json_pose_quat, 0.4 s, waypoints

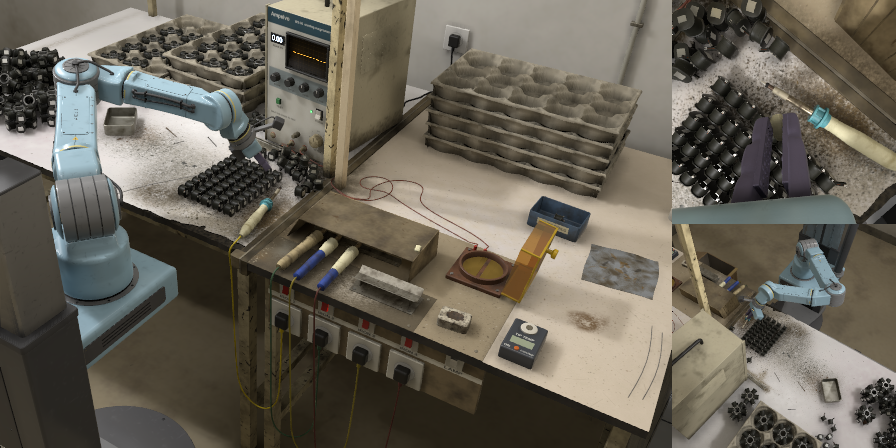R 563 -68 110, 43 -35 -83, -63 -78 0, 10. Camera -741 -957 1023, 73 38 -57, 50 -87 6
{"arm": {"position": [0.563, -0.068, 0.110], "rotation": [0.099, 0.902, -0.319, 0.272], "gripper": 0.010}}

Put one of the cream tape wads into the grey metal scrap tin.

{"arm": {"position": [0.588, 0.084, 0.106], "rotation": [0.041, 0.949, -0.130, 0.286], "gripper": 0.000}}
